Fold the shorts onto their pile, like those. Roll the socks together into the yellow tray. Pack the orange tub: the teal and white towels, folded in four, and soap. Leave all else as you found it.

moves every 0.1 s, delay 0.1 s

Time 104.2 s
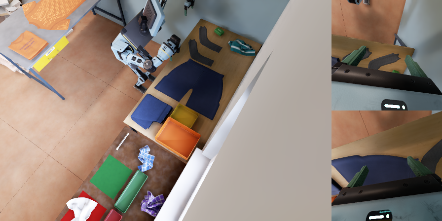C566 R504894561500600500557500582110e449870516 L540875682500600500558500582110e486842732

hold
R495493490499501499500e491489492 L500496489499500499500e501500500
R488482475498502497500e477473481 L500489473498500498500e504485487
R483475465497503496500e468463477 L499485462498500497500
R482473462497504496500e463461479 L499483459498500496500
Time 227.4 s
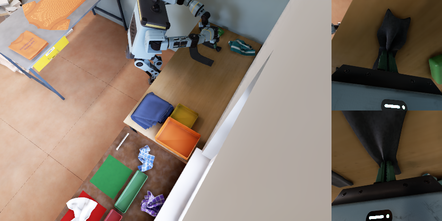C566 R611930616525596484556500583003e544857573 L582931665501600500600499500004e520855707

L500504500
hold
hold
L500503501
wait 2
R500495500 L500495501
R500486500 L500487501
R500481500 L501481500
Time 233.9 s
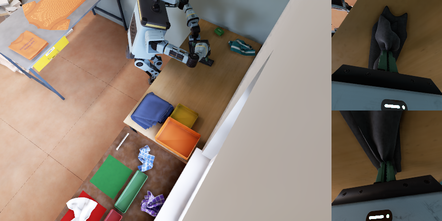C566 R586927573526595485551500586003e540850515 L553928620500600500600500508004e525854689

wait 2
R501503500501499500500 L499502500
R501504500 L499505500
L500505500
R499500500
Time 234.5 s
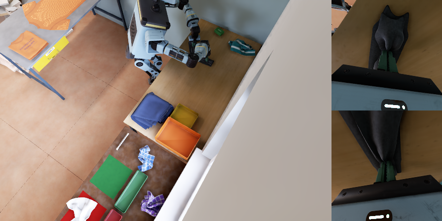C566 R587928573526596486550499587003e539850515 L553929620500600500600500508004e525855689

L500501500
hold
R500501499 L500501500
R500501499500500501514 L500501500501500500515
R500502500500500501505 L500500500501500500505
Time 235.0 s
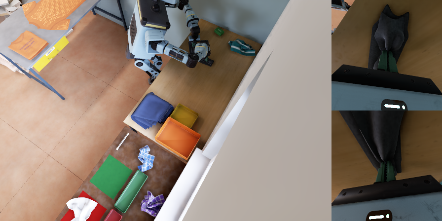C566 R586928573526596486550499587003e539850515 L553929620500600500600500508004e525855689

L500498500500500500507
R500500500500500500494 L500499500
R501500500500500500505 L500501500
L500502500
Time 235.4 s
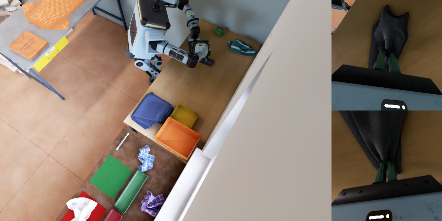C566 R586928573525596486550500587007e539851515 L553929620500600500600500508013e525855689

L500502500
hold
R500501500500500500507 L500501500500500500506
L500501500
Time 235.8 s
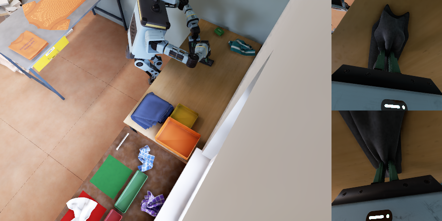C566 R586928573525596486550500587012e539851515 L553930620500600500600500508012e525855689

hold
hold
L500501500
hold
R500501500
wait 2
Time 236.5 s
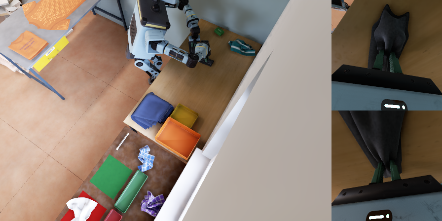C566 R586929573525596486550500587019e539851515 L553930620500600500600500508018e525856689

hold
hold
R501501500
L500501500
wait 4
R500501499
hold
hold
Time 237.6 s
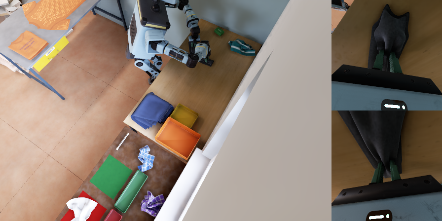C566 R587929573525596486550500587019e539851515 L553930620500600500600500508018e525856689

hold
hold
hold
hold
hold
hold
R500501500
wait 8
R501501500
hold
hold
hold
hold
R500500500
hold
hold
hold
R500501500
hold
hold
hold
hold
hold
R501501500500500500506 L500501500500500500507
hold
hold
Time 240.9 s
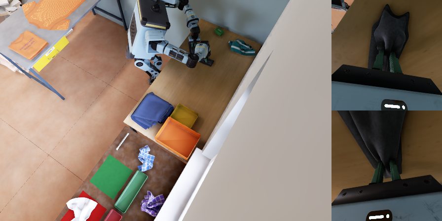C566 R587929573525596486550500587023e539851515 L553930620500600500600500508018e525856689

R499499500
R499498500
hold
R501501500
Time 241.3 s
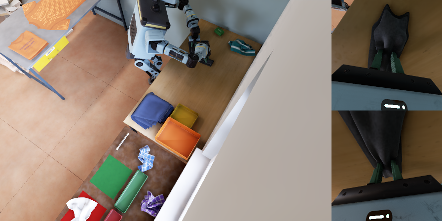C566 R586929573525596486550500587025e539851515 L553930620500600500600500508025e525856689

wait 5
R500501500
hold
hold
hold
R500501500
hold
hold
hold
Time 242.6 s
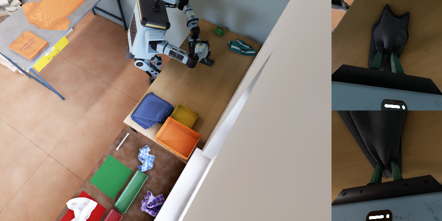C566 R587929573525596486550500587025e539851515 L553930620500600500600500508025e525856689

hold
hold
hold
R501501500
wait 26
R500500500500500500506 L500501500500500500506
hold
hold
R500499500
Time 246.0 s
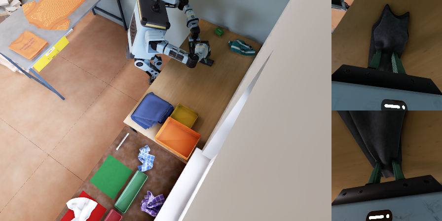C566 R587929573525596486550500587031e539851515 L553930620500600500600500508031e525856689

R499498500500500500506 L500501501500500500507
R500499500
R500501500500500500506 L500501500500500500506
hold
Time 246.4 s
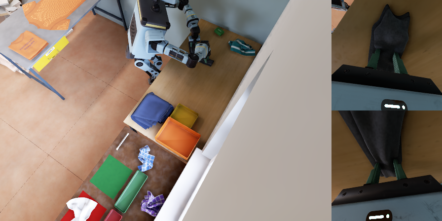C566 R587929573525596486550500587043e539851515 L553930620500600500600500508043e525856689

R500501500500500500507 L500501500500500500507
hold
hold
hold
R500483500 L500483500
